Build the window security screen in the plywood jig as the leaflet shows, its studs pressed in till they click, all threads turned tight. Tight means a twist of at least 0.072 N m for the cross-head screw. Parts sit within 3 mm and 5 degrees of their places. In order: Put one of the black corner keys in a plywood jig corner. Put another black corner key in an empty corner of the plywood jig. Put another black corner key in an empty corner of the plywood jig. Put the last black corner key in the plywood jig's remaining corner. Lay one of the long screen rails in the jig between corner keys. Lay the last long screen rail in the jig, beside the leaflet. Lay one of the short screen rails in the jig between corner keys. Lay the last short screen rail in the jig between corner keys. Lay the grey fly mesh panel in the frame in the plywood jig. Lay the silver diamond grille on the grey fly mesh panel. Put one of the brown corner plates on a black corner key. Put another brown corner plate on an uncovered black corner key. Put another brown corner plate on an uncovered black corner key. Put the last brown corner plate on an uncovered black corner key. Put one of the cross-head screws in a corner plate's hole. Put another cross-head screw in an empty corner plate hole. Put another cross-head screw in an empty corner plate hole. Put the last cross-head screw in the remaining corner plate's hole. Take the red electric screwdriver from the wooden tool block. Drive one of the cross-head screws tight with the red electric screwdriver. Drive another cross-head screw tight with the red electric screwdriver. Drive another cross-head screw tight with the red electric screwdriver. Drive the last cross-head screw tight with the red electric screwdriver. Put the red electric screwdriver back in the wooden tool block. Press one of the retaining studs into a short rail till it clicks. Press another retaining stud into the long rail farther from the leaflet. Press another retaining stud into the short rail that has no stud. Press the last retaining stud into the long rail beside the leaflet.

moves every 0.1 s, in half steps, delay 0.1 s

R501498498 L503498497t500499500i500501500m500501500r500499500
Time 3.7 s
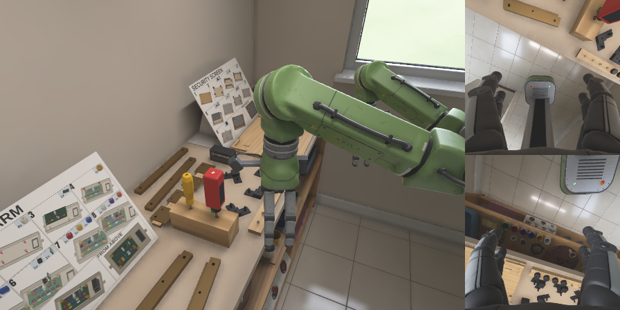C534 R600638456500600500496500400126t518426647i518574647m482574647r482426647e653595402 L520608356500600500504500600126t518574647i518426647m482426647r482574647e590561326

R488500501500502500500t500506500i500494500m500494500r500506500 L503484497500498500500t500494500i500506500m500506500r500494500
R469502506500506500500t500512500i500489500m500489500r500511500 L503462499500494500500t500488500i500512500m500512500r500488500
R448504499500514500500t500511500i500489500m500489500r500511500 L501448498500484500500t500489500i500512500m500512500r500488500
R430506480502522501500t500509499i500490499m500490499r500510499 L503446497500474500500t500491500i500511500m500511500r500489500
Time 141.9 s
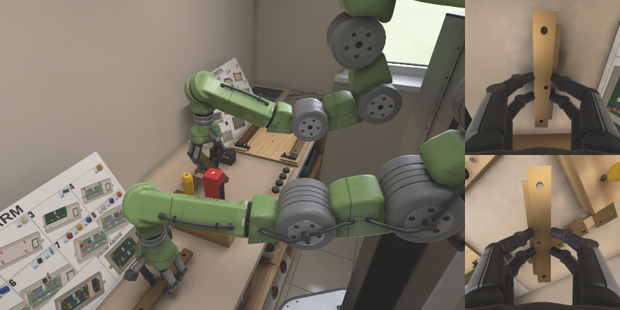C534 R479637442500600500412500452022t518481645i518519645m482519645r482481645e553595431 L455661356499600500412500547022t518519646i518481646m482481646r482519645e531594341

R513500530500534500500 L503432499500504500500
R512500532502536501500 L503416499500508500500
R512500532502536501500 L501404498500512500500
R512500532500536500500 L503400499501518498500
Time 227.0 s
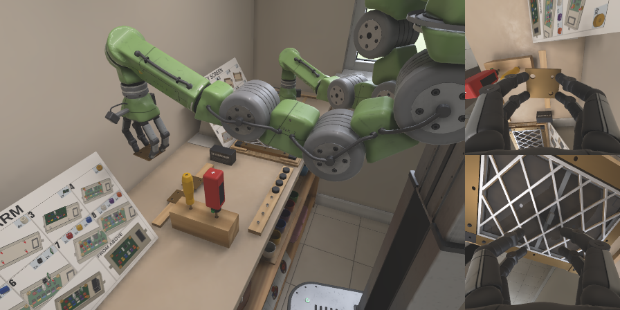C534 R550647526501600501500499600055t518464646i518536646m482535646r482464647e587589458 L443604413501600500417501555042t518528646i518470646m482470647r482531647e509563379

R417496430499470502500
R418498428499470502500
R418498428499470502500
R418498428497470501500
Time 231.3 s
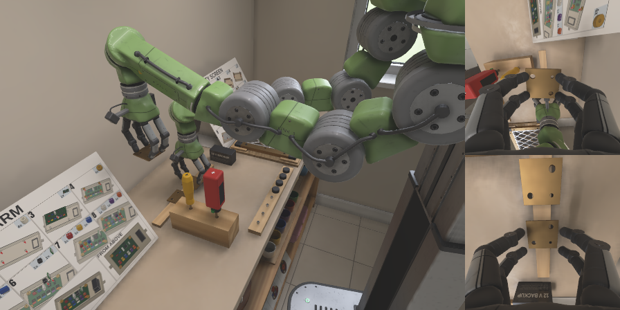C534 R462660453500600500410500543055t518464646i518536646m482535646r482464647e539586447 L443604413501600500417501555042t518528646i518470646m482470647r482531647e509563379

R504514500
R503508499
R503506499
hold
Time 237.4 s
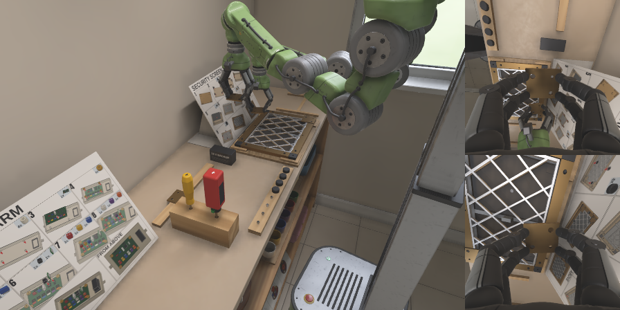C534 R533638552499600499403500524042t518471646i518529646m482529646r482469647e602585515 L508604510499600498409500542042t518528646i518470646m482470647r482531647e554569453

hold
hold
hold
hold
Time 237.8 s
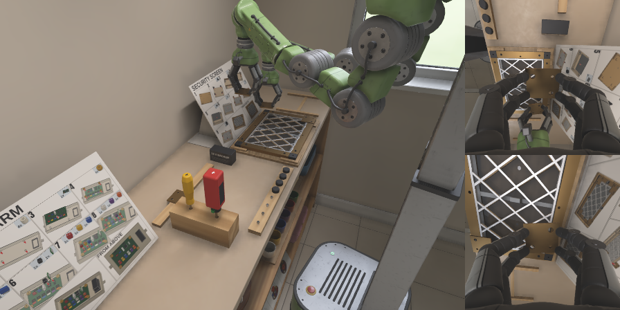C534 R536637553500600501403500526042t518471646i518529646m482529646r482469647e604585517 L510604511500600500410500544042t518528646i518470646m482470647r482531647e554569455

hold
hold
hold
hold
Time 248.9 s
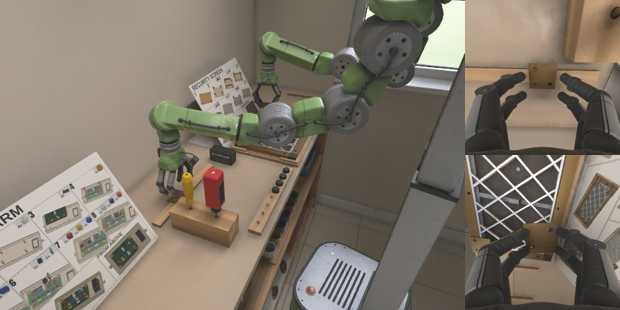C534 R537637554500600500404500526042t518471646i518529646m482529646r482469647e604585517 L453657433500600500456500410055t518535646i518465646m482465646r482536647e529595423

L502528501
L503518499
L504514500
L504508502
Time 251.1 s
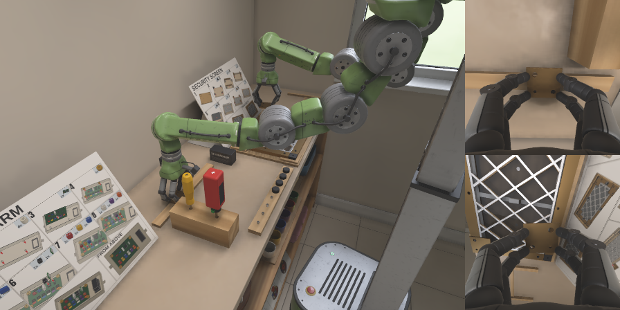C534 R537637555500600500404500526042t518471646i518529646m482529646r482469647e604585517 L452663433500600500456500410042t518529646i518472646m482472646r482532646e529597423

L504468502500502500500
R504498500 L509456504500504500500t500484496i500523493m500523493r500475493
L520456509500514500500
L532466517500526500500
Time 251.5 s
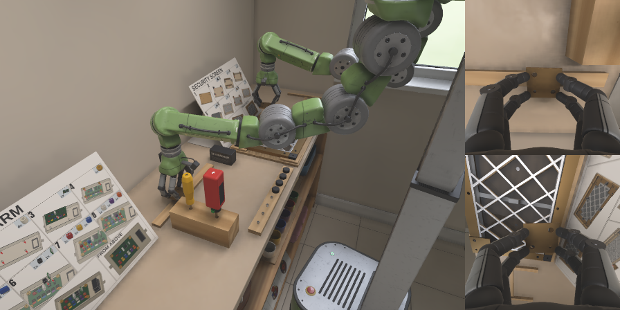C534 R536637554500600500404500526042t518471646i518529646m482529646r482469647e604585517 L453656434500600500454500411042t518529646i518471647m482471647r482532646e531595424

L541476521500532500500
L545482522500536500500
L544486524501538498500
L544488524499538497500
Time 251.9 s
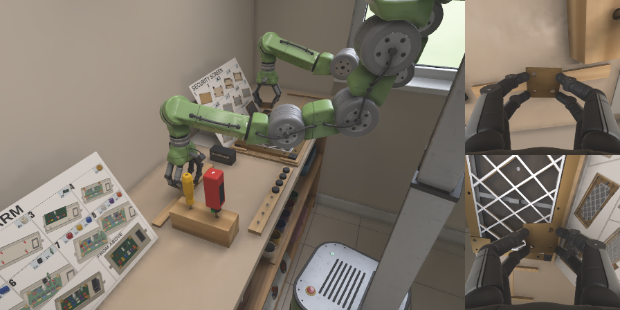C534 R537637555500600500404500526042t518471646i518529646m482529646r482469647e604585517 L463651439499600501431500428042t518529646i518471647m482471647r482532646e539597425

L545488522498538499500
L545490522500538500500
L545490522501536498500
L546492525501536498500
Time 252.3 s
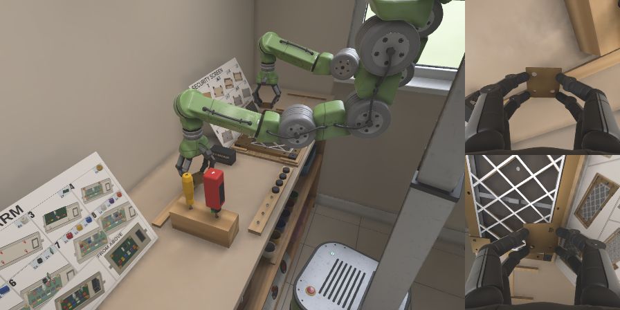C534 R536637555500600500404500526042t518471646i518529646m482529646r482469647e604585517 L471649443499600500415500447042t518529646i518471647m482471647r482532646e547598426

L544492524501538498500
L544494524500538500500
L545494522500538500500
L544494524500538500500
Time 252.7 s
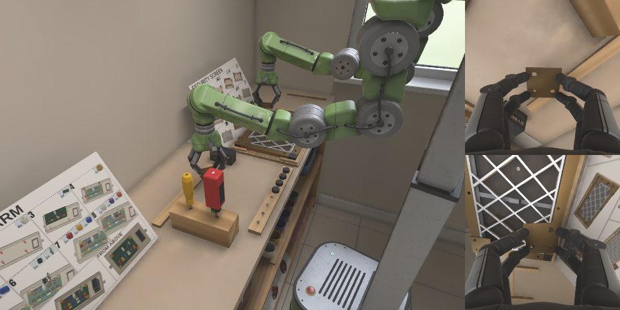C534 R537637555500600500404500526042t518471646i518529646m482529646r482469647e604585517 L480648449499600500404500473042t518529646i518471647m482471647r482532646e554598426

L542494523499536497500
L542494523499536497500
L539494524500538500500
L539494526500538500500
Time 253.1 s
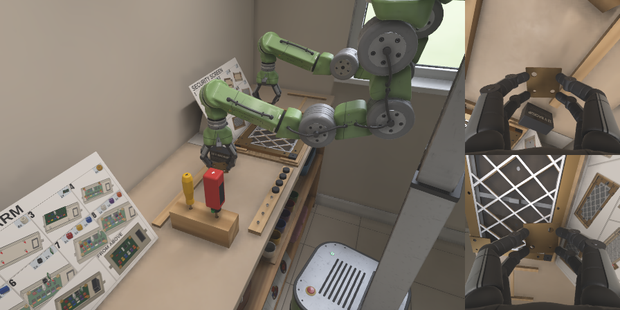C534 R537637555500600500404500526042t518471646i518529646m482529646r482469647e604585517 L489647454500600500400500501042t518529646i518471647m482471647r482532646e561598426

L536496527501538498500
L533496528501536498500
L533496530500536500500
L532496532500538500500
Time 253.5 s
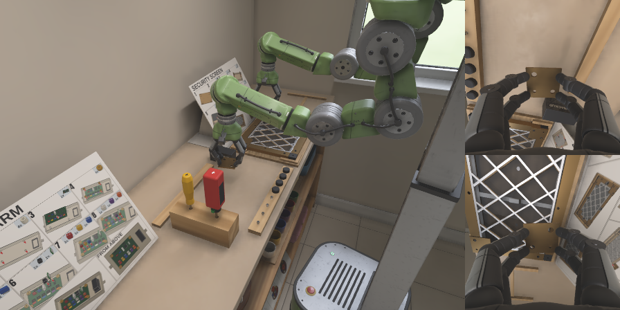C534 R537637555500600500404500526042t518471646i518529646m482529646r482469647e604585517 L496646460500600500404500529042t518529646i518471647m482471647r482532646e565597427

L530496531500538500500
L532496532501536498500
L531496534503536499500
L534498533500538500500
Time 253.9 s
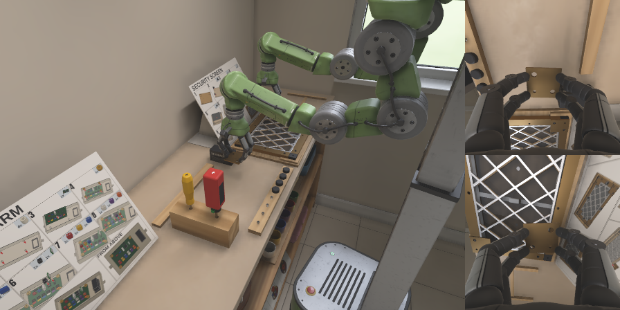C534 R537637555500600500404500526042t518471646i518529646m482529646r482469647e604585517 L502646467500600500416500555042t518529646i518471647m482471647r482532646e567596427

L536496532500538500500
L538496532500538500500
L541498531500538500500
L541498531503536499500
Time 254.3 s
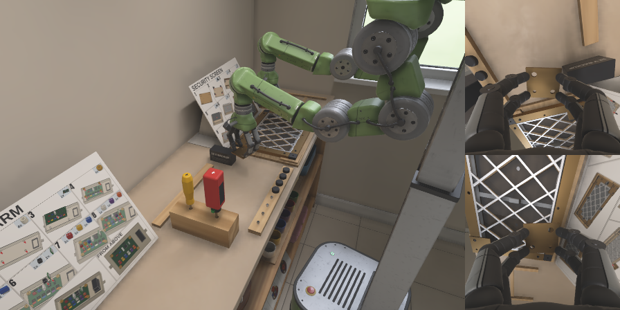C534 R537637555500600500404500526042t518471646i518529646m482529646r482469647e604585517 L510646475500600499435501576042t518529646i518471647m482471647r482532646e571595428

L545498527503536499500
L551498523500538500500
L555498518500538500500
L557498515501536498500
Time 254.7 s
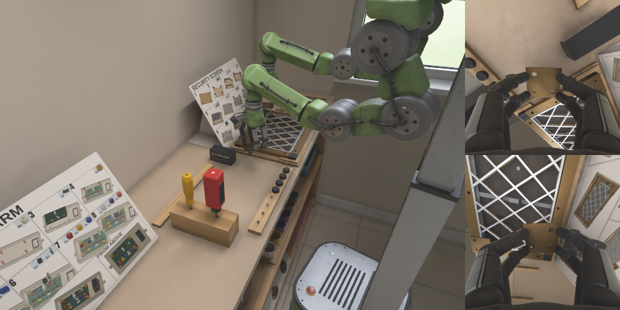C534 R537637555500600500404500526042t518471646i518529646m482529646r482469647e604585517 L521645481499600500463500593042t518529646i518471647m482471647r482532646e575595427

L559498511501536498500
L561500510500538500500
L560502507500538500500
L559502505501538498500
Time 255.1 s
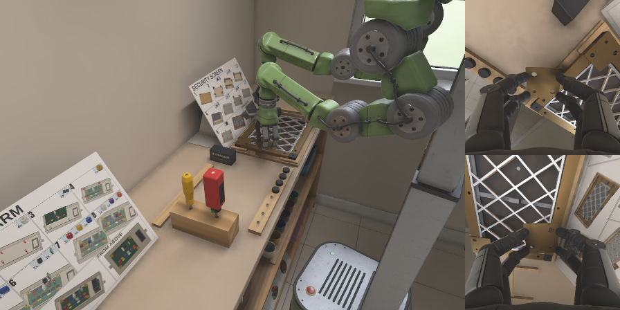C534 R537637555500600500404500526042t518471646i518529646m482529646r482469647e604585517 L534645484499600500490500600042t518529646i518471647m482471647r482532646e580594423

L559500505501536498500
L556500508501536498500
L552502512498538499500
L547504517498538499500
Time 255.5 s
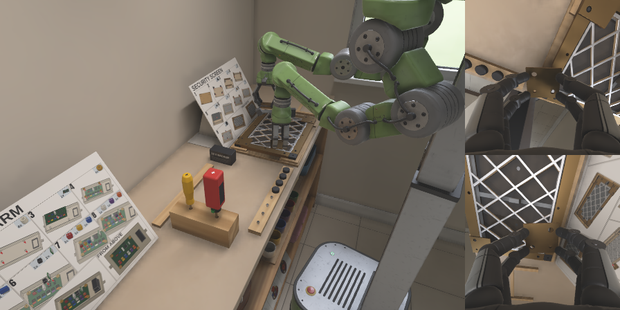C534 R537637555500600500404500526042t518471646i518529646m482529646r482469647e604585517 L544646485500600500515500599042t518529646i518471647m482471647r482532646e583594419

L543506517501536498500
L538508517501532498500
L529506513501522498500
L514502504500510500500
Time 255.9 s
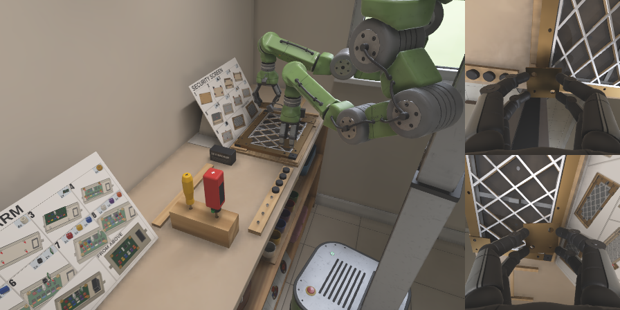C534 R537637555500600500404500526042t518471646i518529646m482529646r482469647e604585517 L553647489500600499539501592042t518529646i518471647m482471647r482532646e584594419

hold
L501498498
hold
hold
hold
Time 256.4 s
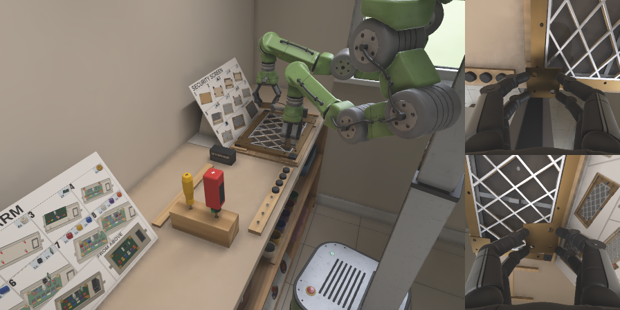C534 R537637555500600500404500526042t518471646i518529646m482529646r482469647e604585517 L554648490500600499541501591042t518529646i518471647m482471647r482532646e584594419

L501500498
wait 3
L504508500502504501500
L508516501502506501500
L506512501500504500500
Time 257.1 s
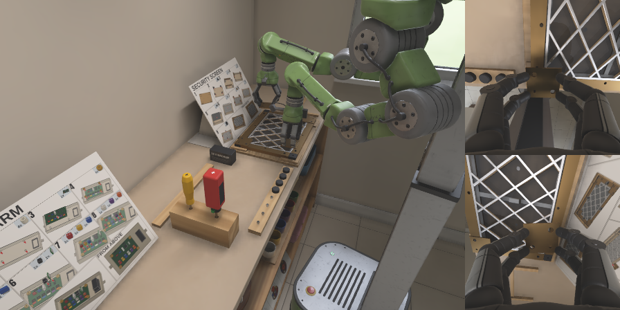C534 R537637555500600500404500526042t518471646i518529646m482529646r482469647e604585517 L554649490500600500543500590042t518529646i518471647m482471647r482532646e584595419

hold
hold
hold
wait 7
Re499498502 L501502498e499510502
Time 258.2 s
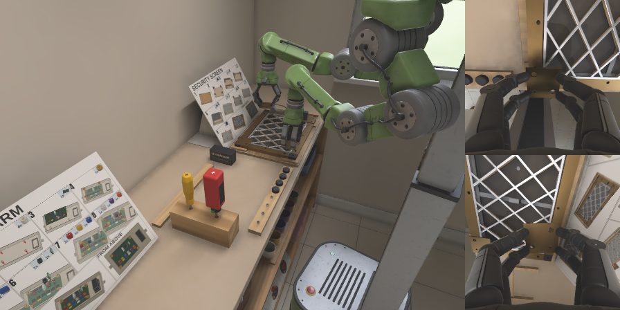C534 R537637555500600500404500526042t518471646i518529646m482529646r482469647e604585517 L555650490500600500544500590042t518529646i518471647m482471647r482532646e584595419

L501508498e499512502
L503510499
L503508499
L502510496
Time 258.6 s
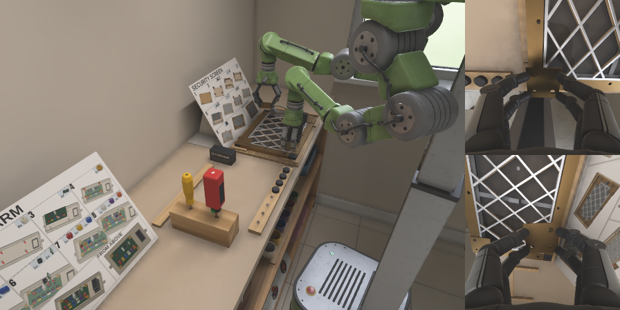C534 R537637555500600500404500526042t518471646i518529646m482529646r482469647e604585517 L555652490500600500544500590042t518529646i518471647m482471647r482532646e584597419

L502510496
L501510498
L501510498
L501510498
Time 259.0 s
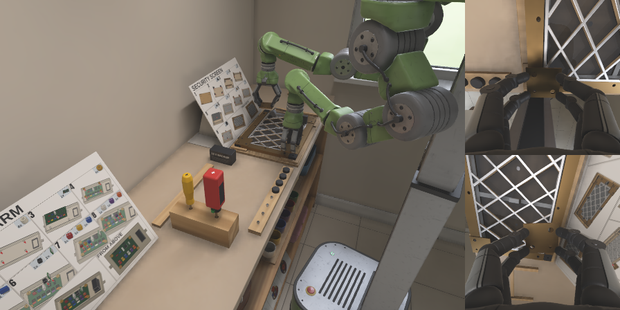C534 R537637555500600500404500526042t518471646i518529646m482529646r482469647e604585517 L555654490500600500544500590042t518529646i518471647m482471647r482532646e584598419

L503510499
L503510499
L501510498
L501510498
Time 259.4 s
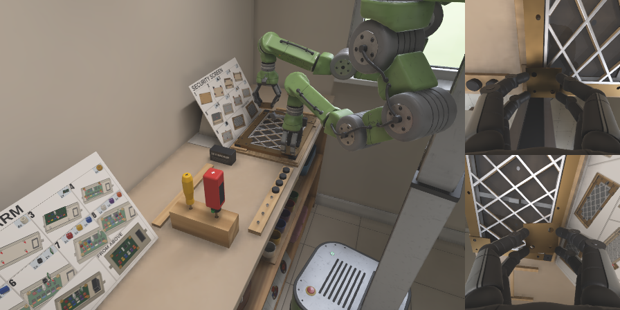C534 R537637555500600500404500526042t518471646i518529646m482529646r482469647e604585517 L555657490500600500544500590042t518529646i518471647m482471647r482532646e584599418

L501508498
hold
hold
Lt500486496i500521493m500521493r500477494
Lt500494498i500511497m500511497r500487497
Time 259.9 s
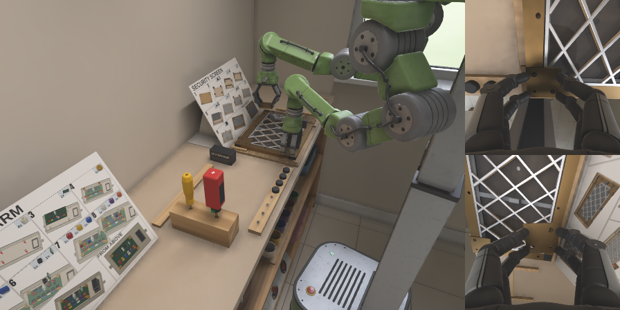C534 R537637555500600500404500526042t518471646i518529646m482529646r482469647e604585517 L555658490500600500544500590042t518529646i518471647m482471647r482532646e584599418

Lt500503500i500499500m500499500r500499500
Lt500506500i500494500m500494500r500503500
Lt500507500m500493500
Lt500504500i500494500r500504500
L503500499i500498500m500498500
Lr500503500
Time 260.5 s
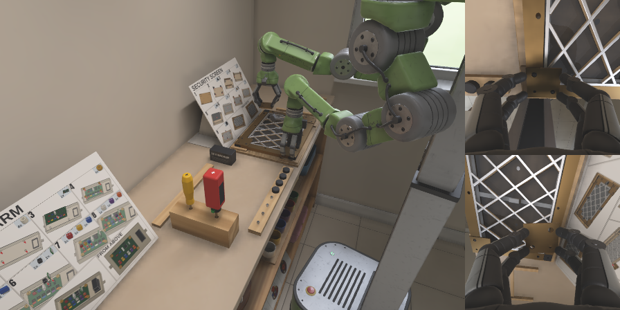C534 R537637555500600500404500526042t518471646i518529646m482529646r482469647e604585517 L554658489500600500544500590053t518535646i518465647m482465647r482534646e584599418

Lr500501500
Lr500499500
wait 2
R506498516500504500500 L501486498
R510500535500508500500 L501474498t500498500i500503500m500503500r500498500
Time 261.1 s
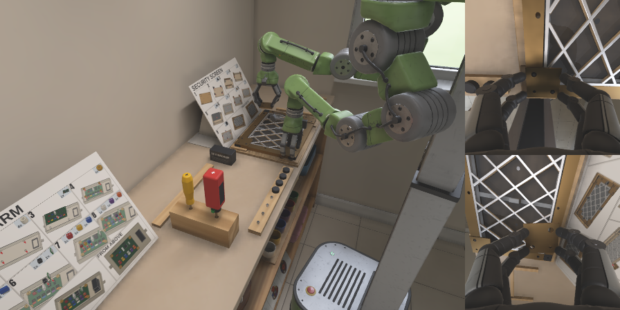C534 R537637556500600500404500527042t518471646i518529646m482529646r482469647e604585518 L555657489500600500544500590054t518535646i518465647m482465647r482535646e584599418

R515502555500512500500 L499464497t500492500i500508500m500508500r500492500
R517506569500516500500 L492464494500502500500t500488500i500512500m500512500r500488500
R519516574502518501500 L472478485500504500500t500488500i500512500m500512500r500488500
R518526572502516501500 L454494475500506500500t500489500i500512500m500512500r500488500
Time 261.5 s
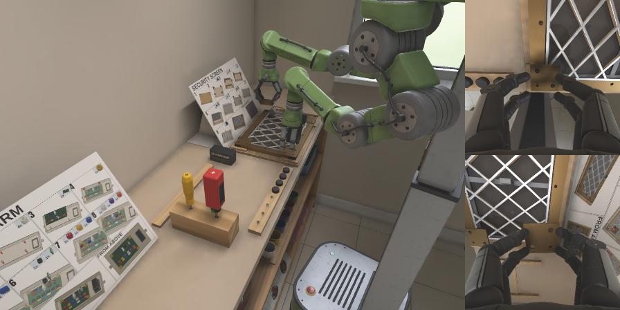C534 R540640570500600500407500538042t518471646i518529646m482529646r482469647e602584525 L551651488500600500545500589032t518524646i518476647m482475647r482525646e584596418

R515536555502512501500 L457504474500506500500t500497499i500506498m500506498r500495499
R509542535502508501500 L469506482500506500500t500491497i500514495m500515495r500486496
R504538515 L485504489t500497500i500503500m500503500r500497500
R503526503502502501500 Lt500497500i500505499m500505499r500495499
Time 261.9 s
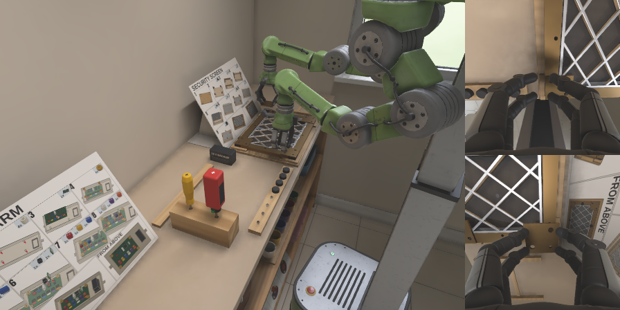C534 R542648579501600500410501544042t518471646i518529646m482529646r482469647e602586530 L544652484500600500549499587011t518515645i518488644m482488644r482513644e584596418

R503514497 Lt500503502i500496503m500496503r500503502
Lt500499500i500502500m500502500r500498500
Lt500493498i500509497m500510497r500490497
Lt500500501i500498501m500498501r500502501
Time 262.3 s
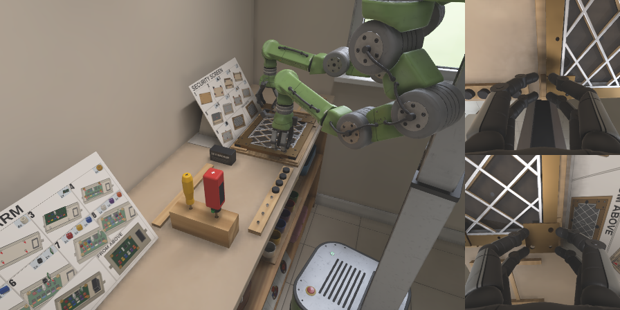C534 R542650579500600500410500544042t518471646i518529646m482529646r482469647e602587530 L544652484500600500549500587009t518514645i518488645m482489645r482512645e584596418

hold
hold
Lr500503501
Lm500499500
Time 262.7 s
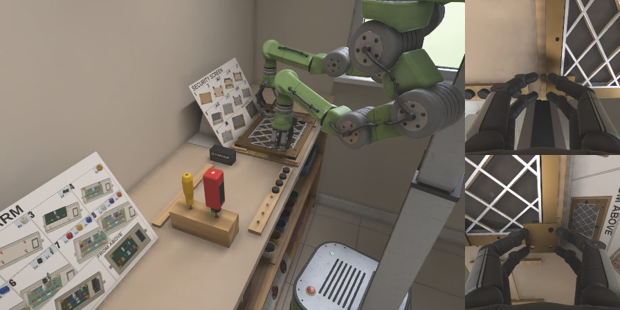C534 R542650579500600500410500544042t518471646i518529646m482529646r482469647e602587530 L544652484500600500549500587016t518516647i518484647m482484647r482516647e584596418

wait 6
R502498501
hold
hold
hold
R502500496
R501506498
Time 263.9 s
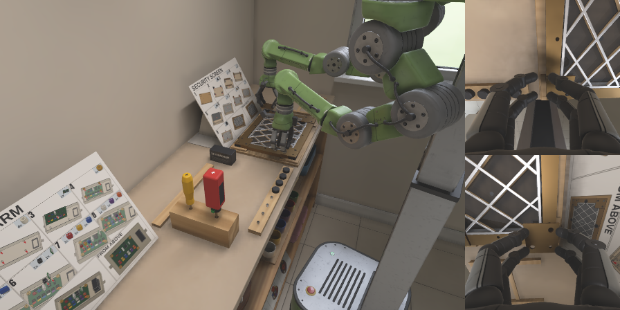C534 R542650579500600500410500544042t518471646i518529646m482529646r482469647e602587530 L544652484500600500549500587016t518516647i518484647m482484647r482516647e584596418

R503508499
R504510500
R503510499
R502508501
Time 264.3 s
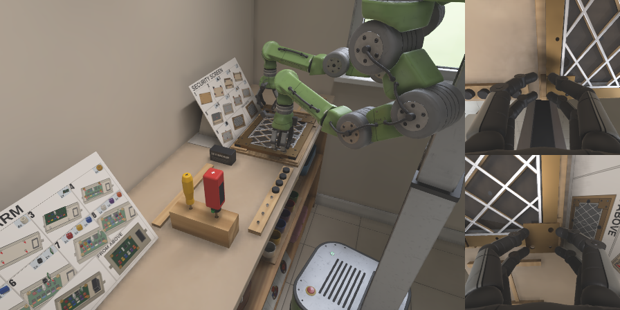C534 R542652579500600500410500544042t518471646i518529646m482529646r482469647e602588530 L544652484500600500549500587016t518516647i518484647m482484647r482516647e584596418

R502508501
R503510499
R503510499
R503508499
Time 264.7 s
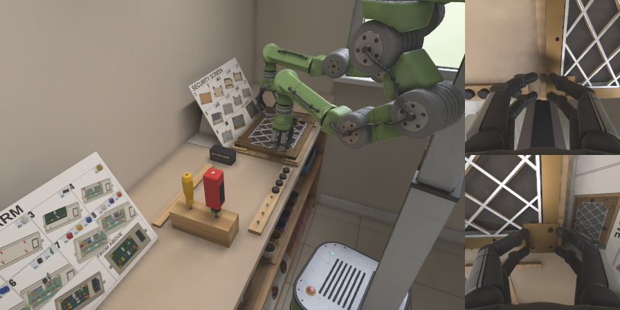C534 R542655580500600500410500544042t518471646i518529646m482529646r482469647e602588530 L544652484500600500549500587016t518516647i518484647m482484647r482516647e584596418

R501508498
R501510498
R501510498
R503508499
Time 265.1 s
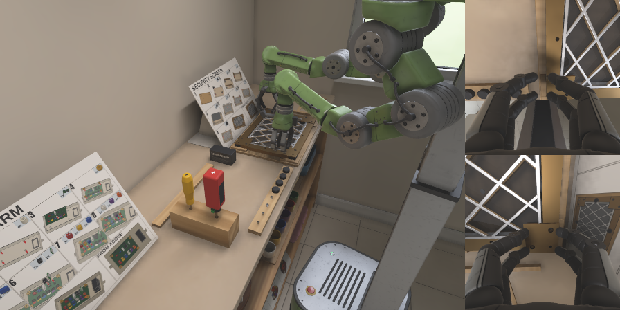C534 R543657580500600500410500544042t518471646i518529646m482529646r482469647e602589531 L544652484500600500549500587016t518516647i518484647m482484647r482516647e584596418

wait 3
Rt500512497i500482495m500481495r500521495
Rt500504499i500492498m500492498r500510498
Rt500496500i500503500m500503500r500499500
Rt500494500i500505500m500505500r500497500
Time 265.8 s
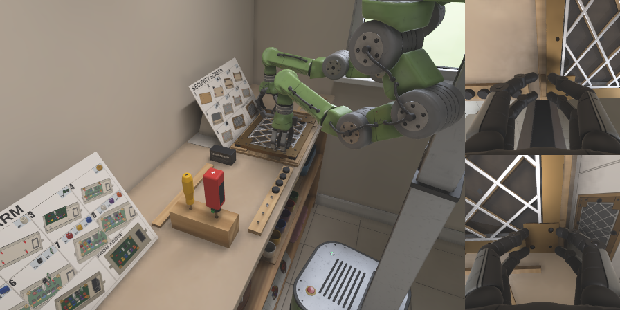C534 R543658580500600500410500544042t518471646i518529646m482529646r482469647e602590530 L544652484500600500549500587016t518516647i518484647m482484647r482516647e584596418

Rt500493501i500506501m500506500r500496500
R501500498t500496500r500496500
Rt500499500i500502500m500502500r500498500
R501498498
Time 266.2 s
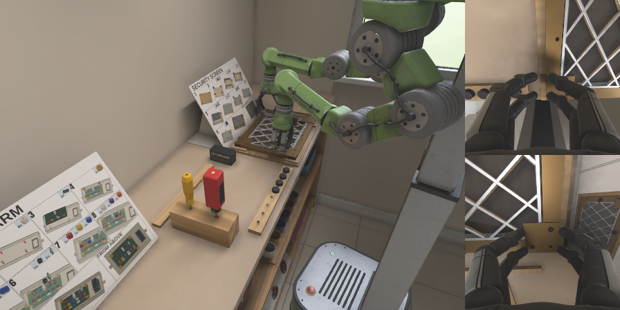C534 R543658580500600500410500544054t518465646i518535647m482535646r482465646e602590530 L544652484500600500549500587016t518516647i518484647m482484647r482516647e584596418

R501488498
R501472498
R501464498
R501462498
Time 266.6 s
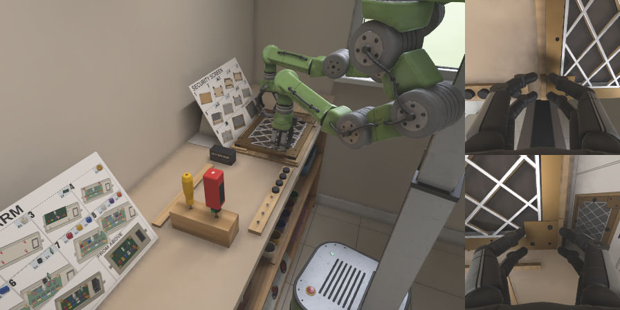C534 R542654580500600500410500544054t518465646i518535646m482535646r482465646e602588530 L544652484500600500549500587016t518516647i518484647m482484647r482516647e584596418

R503462499
R503464499
R502476496
R501490498
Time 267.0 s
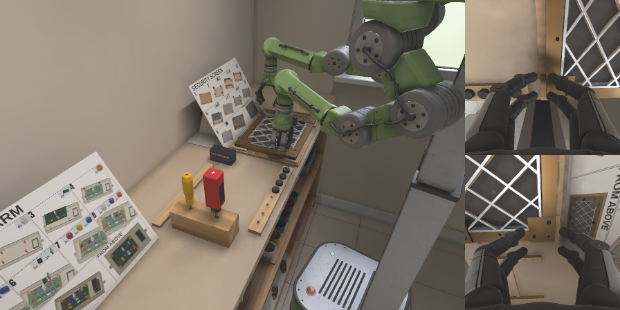C534 R543647580500600500410500544054t518465646i518535646m482535646r482465646e602585530 L544652484500600500549500587016t518516647i518484647m482484647r482516647e584596418

hold
hold
hold
Rt500497501i500503501m500503501r500497501
Rt500486503i500514503m500514503r500486503
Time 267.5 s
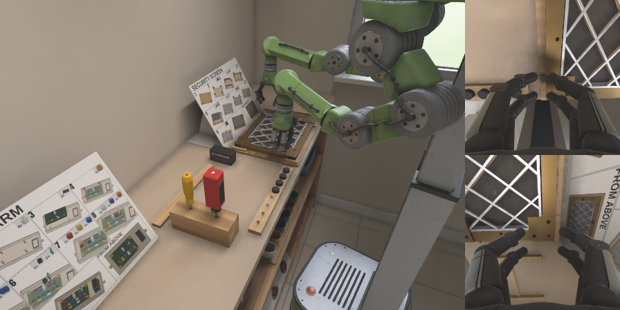C534 R542647580500600500410500544055t518465647i518535646m482535647r482465647e602585530 L544652484500600500549500587016t518516647i518484647m482484647r482516647e584596418

Rt500476503i500527502m500527502r500473502
Rt500467500i500532500m500533500r500467500
Rt500477498i500526497m500526497r500474497
Rt500486497
